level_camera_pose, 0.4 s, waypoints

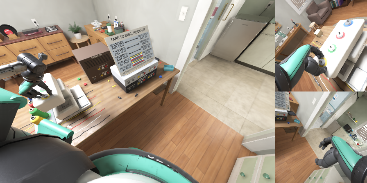R 475 99 62, 5 99 13, 33 -14 93, 44, tips 16 17 125, 24 76 125, 6 76 125, -10 40 66, -21 39 59. L -522 394 311, -2 100 3, 97 1 22, 37, tips 15 -20 124, 24 -71 125, 6 -74 125, -10 -41 60, -22 -40 54. Base. Head 20 48. Camera 643, -1 77 64, 100 2 0
R619525266505599513533486593044t500500500i500500500m500500500r500500500l500500500 L369598328498600503597501522037t500500500i500500500m500500500r500500500l500500500 B500500500 E500500

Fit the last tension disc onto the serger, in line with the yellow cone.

Rr500500499 L369595328498600503597501522036t500499500m500501500r500502504l501501505
